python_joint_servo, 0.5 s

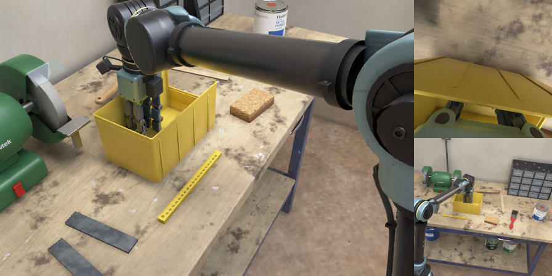R joints -24 16 104 1 87 -20, 877 277 31, 4 4 -100, 70 -72 0, 37. Camera 201 296 552, 74 -18 -64, -24 -97 -1
arm.servo_j([-0.416, 0.274, 1.811, 0.013, 1.512, -0.355])
arm.gripper.move(0.037)

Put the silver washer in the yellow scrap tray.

arm.servo_j([-0.415, 0.271, 1.814, 0.016, 1.505, -0.356])
arm.gripper.move(0.027)
